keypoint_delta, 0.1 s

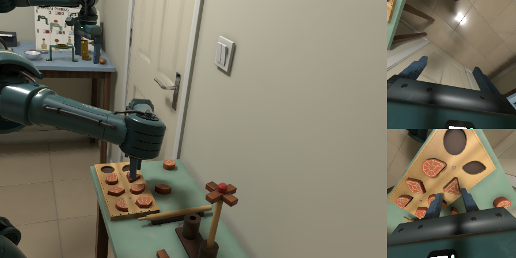R -92 611 964, 0 100 0, 12 0 99, 46. L -348 371 1329, 0 100 0, -75 0 66, 110. Base. Camera 1465, 6 42 91, 99 -15 0

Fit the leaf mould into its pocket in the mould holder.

R535487492498500505500500496 L500500500 B500500500
